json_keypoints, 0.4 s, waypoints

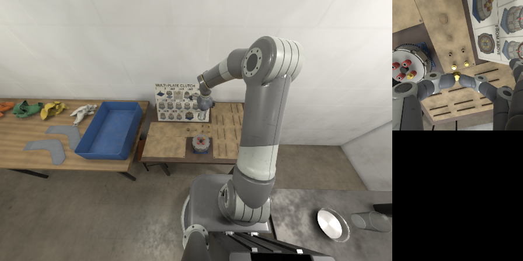R 594 120 173, 2 -1 -100, 94 -33 2, 5, tips 0 -16 158, 30 101 173, 0 12 160, -30 101 173. Camera 10 159 874, 55 1 -84, 3 -100 0
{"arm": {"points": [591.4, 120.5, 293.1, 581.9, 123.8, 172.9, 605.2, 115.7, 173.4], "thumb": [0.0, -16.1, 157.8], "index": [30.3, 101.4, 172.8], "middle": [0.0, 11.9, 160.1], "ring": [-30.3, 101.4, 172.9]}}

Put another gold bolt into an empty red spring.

{"arm": {"points": [532.2, 119.2, 296.2, 525.6, 114.9, 176.1, 542.6, 125.5, 176.4], "thumb": [0.0, -12.6, 156.0], "index": [30.3, 99.4, 173.8], "middle": [0.0, 6.7, 157.6], "ring": [-30.3, 99.4, 173.9]}}
